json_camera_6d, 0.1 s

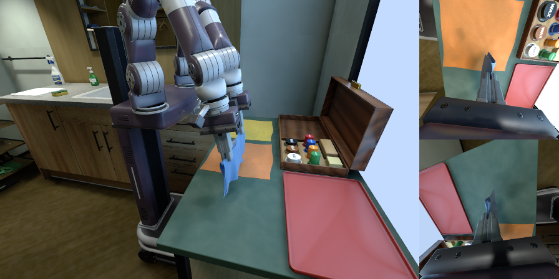R 46 41 523, 24 90 37, -92 9 39, 3. L 100 -32 665, 23 89 39, 92 -7 -38, 2. Base. Camera 431, -4 -89 -45
{"right": {"position": [0.046, 0.041, 0.523], "rotation": [-0.315, 0.434, -0.844, -0.917, 0.089, 0.388], "gripper": 0.003}, "left": {"position": [0.100, -0.032, 0.665], "rotation": [0.311, -0.446, 0.839, 0.922, -0.074, -0.381], "gripper": 0.002}, "base": [0.000, 0.000, 0.000]}

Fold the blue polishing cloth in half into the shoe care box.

{"right": {"position": [0.046, 0.043, 0.522], "rotation": [-0.315, 0.436, -0.843, -0.917, 0.089, 0.388], "gripper": 0.005}, "left": {"position": [0.100, -0.031, 0.664], "rotation": [0.311, -0.448, 0.838, 0.921, -0.074, -0.382], "gripper": 0.000}, "base": [0.000, 0.000, 0.000]}
